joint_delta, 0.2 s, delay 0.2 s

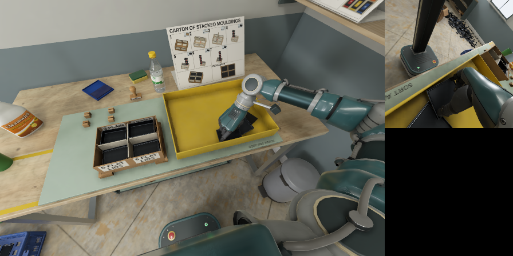R joints 63 70 -78 102 110 -78 -92, 407 -267 38, 4 -9 -99, -45 89 -10, 54, tips 13 1 126, 11 97 124, 6 43 74, -10 40 66, -21 39 60. Torso joints 648. Base. Camera 122 -23 578, 55 -14 -83, -26 -97 0

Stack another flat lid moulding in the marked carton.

R503498502500501497504507t501496499i499506499m500500501r500500501l500500500 B500500500
